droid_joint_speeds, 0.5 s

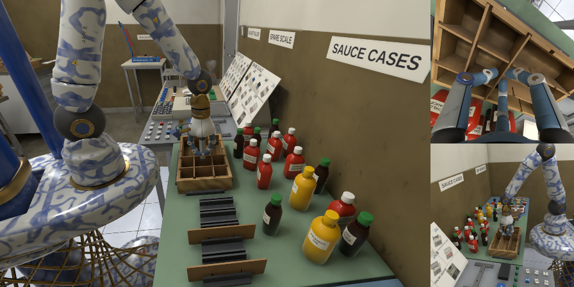R joints -8 14 -14 134 6 33 -81, 379 -26 66, 0 0 -100, 33 94 0, 14, tips 0 -17 146, 12 8 145, -11 8 146. Torso joints 529. Base. Camera 180 -561 465, 36 77 -53, 91 -42 0

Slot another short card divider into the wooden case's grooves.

[0.38, -0.15, -0.19, -0.07, -0.04, 0.22, -0.53, 0.80, 0.000, 0.000, 0.000, -0.003, -0.002, 0.002, 0.000, 0.000, 0.000, 0.000, 0.000, 0.000, 0.000]
